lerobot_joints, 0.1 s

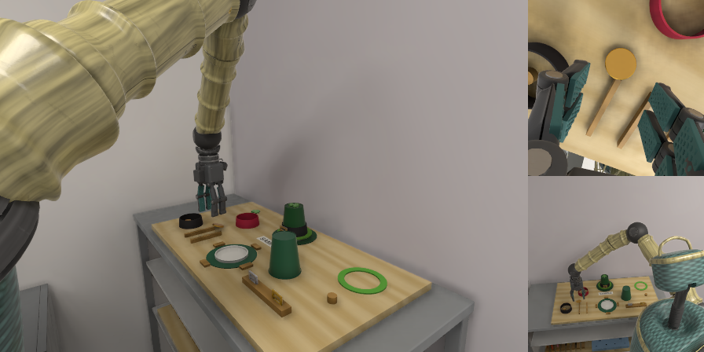R joints 124 0 35 88 -38 -49 67, 779 78 93, -1 0 -100, -31 -95 0, 60. Torso joints 621. Base. Camera 15 -531 411, 86 46 -22, 47 -88 -3
{"j1.pos": 124.3, "j2.pos": -0.2, "j3.pos": 35.2, "j4.pos": 87.9, "j5.pos": -38.2, "j6.pos": -49.2, "j7.pos": 67.4, "grip.pos": 54, "t1.pos": 620.7, "forward.pos": 0.0, "left.pos": 0.0, "turn_left.pos": 0.0}

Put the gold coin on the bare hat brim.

{"j1.pos": 120.8, "j2.pos": 1.3, "j3.pos": 36.9, "j4.pos": 83.5, "j5.pos": -35.7, "j6.pos": -54.6, "j7.pos": 63.1, "grip.pos": 53, "t1.pos": 620.3, "forward.pos": 0.0, "left.pos": 0.0, "turn_left.pos": 0.0}
